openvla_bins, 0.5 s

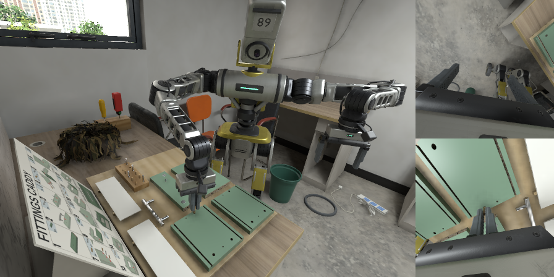R -42 214 655, -6 90 43, -89 14 -43, 6. L 433 78 695, -6 90 43, -97 -16 19, 110. Base. Camera 533, 6 -90 -43

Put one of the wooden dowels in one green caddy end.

127 140 134 128 128 128 0 128 128 128 128 128 128 255 128 128 128
